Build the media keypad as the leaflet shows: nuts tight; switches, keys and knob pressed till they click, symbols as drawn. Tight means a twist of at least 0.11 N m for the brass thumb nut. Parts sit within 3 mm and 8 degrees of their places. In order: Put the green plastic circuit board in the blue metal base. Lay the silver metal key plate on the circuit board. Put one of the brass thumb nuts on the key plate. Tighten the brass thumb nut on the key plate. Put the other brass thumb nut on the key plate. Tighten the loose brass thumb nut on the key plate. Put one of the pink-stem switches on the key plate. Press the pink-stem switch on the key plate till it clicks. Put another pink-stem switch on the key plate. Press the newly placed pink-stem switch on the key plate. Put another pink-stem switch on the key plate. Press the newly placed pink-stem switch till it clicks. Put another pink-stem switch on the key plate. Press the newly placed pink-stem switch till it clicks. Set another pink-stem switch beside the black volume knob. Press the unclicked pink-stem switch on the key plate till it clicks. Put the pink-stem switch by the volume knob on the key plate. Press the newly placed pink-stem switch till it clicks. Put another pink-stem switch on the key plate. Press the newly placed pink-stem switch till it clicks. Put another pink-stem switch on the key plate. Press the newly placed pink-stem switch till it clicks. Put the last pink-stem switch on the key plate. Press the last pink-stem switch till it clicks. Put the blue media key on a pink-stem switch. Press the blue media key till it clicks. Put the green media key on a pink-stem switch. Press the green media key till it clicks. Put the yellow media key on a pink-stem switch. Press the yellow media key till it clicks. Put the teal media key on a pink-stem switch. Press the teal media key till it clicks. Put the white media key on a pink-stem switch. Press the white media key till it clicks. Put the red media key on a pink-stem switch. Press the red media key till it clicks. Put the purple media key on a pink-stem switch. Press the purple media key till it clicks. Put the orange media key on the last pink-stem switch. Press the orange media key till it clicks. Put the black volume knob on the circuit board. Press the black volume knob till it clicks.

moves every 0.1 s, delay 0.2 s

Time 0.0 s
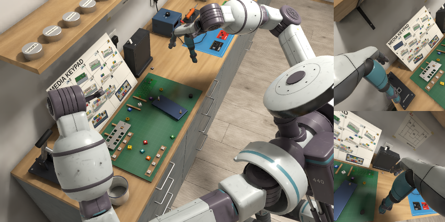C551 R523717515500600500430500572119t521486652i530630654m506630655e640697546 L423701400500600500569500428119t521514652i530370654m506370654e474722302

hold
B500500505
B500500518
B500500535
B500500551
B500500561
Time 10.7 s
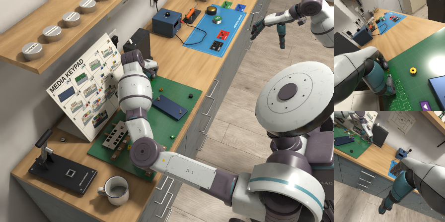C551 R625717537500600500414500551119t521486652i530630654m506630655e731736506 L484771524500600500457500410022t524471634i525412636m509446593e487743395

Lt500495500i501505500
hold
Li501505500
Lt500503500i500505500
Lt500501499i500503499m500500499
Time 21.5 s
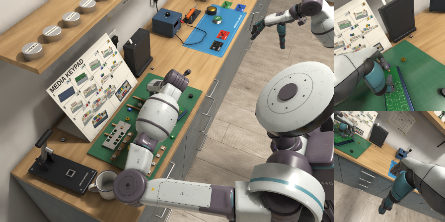C551 R625717537500600500414500551119t521486652i530630654m506630655e731736506 L497765486510599510583498445015t524467633i526419636m509444578e475743361

Lt501488496i503514494
Lt501487495i503515493
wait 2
Lt500493498i501508497
Lt500501500i500501500
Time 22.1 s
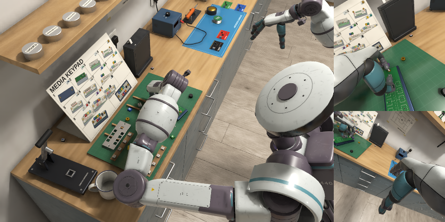C551 R625717537500600500414500551119t521486652i530630654m506630655e731736506 L497766486510599510583497445015t525467633i526419636m509444578e475743361

Li500499500
hold
Lt500501500i500498500
Lt500502500i500498500m500500501
Lt500505500i499494499m500501506
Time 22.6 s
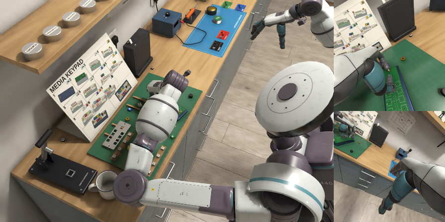C551 R625717537500600500414500551119t521486652i530630654m506630655e731736506 L497766486510599510583498445016t525468633i526418636m509444578e475743361

Lt500505500i499494499m500500507
Lm500500507
Lm500500507
Lm500501506
Lm500501506
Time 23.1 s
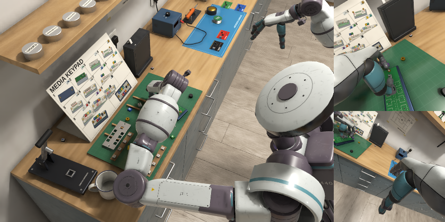C551 R625717537500600500414500551119t521486652i530630654m506630655e731736506 L497766486510599510583498445024t525473633i525412635m509445585e475743361

L500497500
L500491500
L501484500
L501479499e498486501
